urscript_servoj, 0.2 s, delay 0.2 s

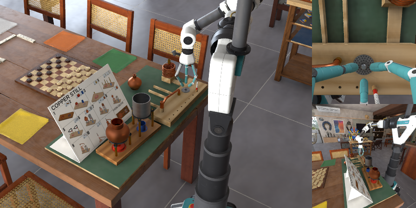R joints 79 99 -116 107 -101 55 -31, 257 -505 88, -1 0 -100, -74 -68 1, 25, tips 0 -19 200, 16 10 200, -16 10 200. Torso joints 475. Base. Camera -121 1396 1496, 22 -75 -63, -96 -28 0
servoj([1.3795, 1.7274, -2.0293, 1.8688, -1.7647, 0.9522, -0.5445])
rq_move(219)
set_thumb([0.000, -0.019, 0.200])
set_index([0.016, 0.010, 0.200])
set_middle([-0.016, 0.010, 0.200])
set_torso([0.475])
set_base([0.000, 0.000, 0.0000])

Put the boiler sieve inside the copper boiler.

servoj([1.3672, 1.7076, -2.0460, 1.8533, -1.7671, 0.9182, -0.5362])
rq_move(218)
set_index([0.017, 0.010, 0.200])
set_middle([-0.017, 0.010, 0.200])
